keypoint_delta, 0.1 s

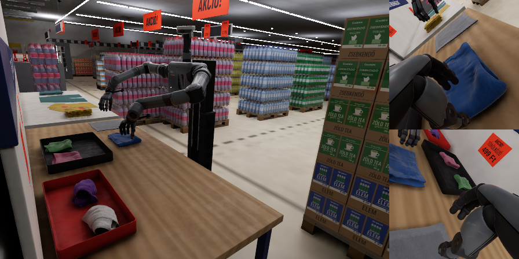R -654 386 1716, -2 99 -17, -13 -17 -98, 55, tips 17 11 124, 27 82 125, 6 82 125, -16 83 121. L -393 464 1360, -9 99 11, 65 14 -74, 54, tips 17 -12 124, 27 -82 125, 6 -82 125, -16 -82 121. Base. Camera 537, 1 29 96, 100 -4 0

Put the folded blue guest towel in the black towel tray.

R500500500501500504500499495t500500500i500500500m500500500r500500500 L498511501502501496496500502t500501500i500500500m500499500r500500500 B500500500
